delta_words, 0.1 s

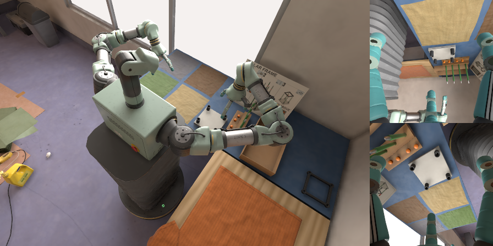R 293 775 600, 0 100 1, -100 0 8, 142, tips 0 -82 147, 71 41 147, -71 41 147. L -66 834 920, 37 84 -40, 36 27 89, 142, tips 0 82 147, 71 -41 147, -71 -41 147. Base. Camera 1875, 6 85 53, 100 -7 0

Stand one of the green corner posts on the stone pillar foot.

R left 1 away 1 tipaway 0t500500500i500500500m500500500 L left 1 away 1 tipaway 0 B506467504
